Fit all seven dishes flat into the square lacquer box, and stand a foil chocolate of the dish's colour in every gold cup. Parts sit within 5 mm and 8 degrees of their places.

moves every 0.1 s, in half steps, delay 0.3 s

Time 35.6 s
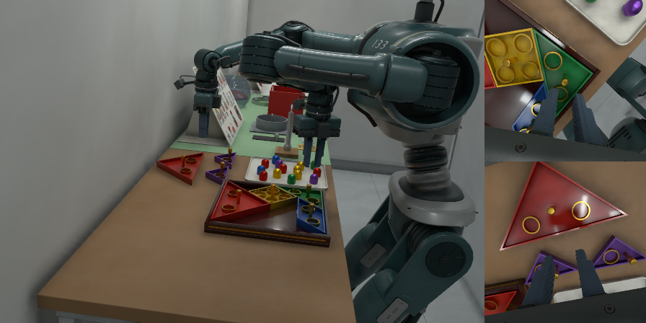C518 R476604604499600500511500599028e539531642 L551604555500600502596499528020e510531492

R500504500 Le500506500
hold
hold
L500500500
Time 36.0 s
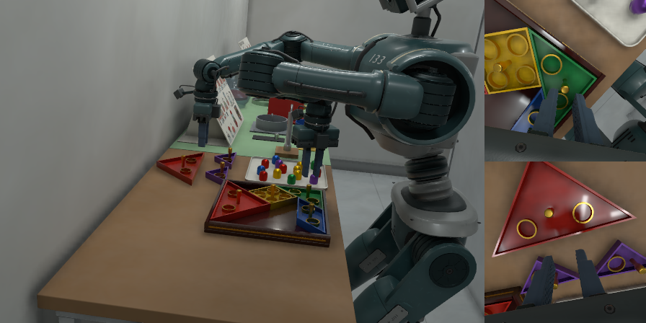C518 R476608604499600500511500599028e539536642 L551609555500600502596500528020e510536492

hold
R484496499500510500500 L487482481500494500500
R462488497502526500500 L470458457500484500500
R448492494502534500500 L456458434500474500500
R446504493500536500500 L449474417500468500500
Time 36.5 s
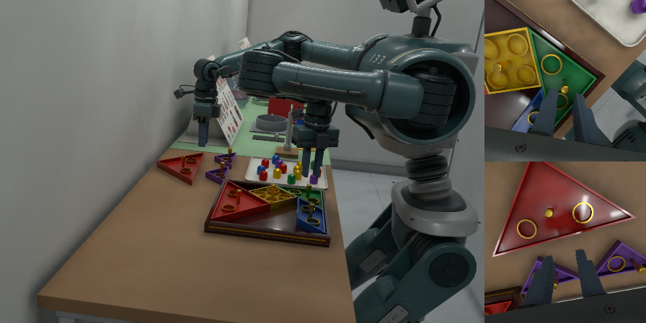C518 R475608604499600500514500599028e539536641 L550607553500600502595500530020e510535490

R458528498500530500500 L451488409498466500500
R470550498502520500500 L453494407498464500500
R484544501502512500500 L457498406498464500500
L462500405500464500500
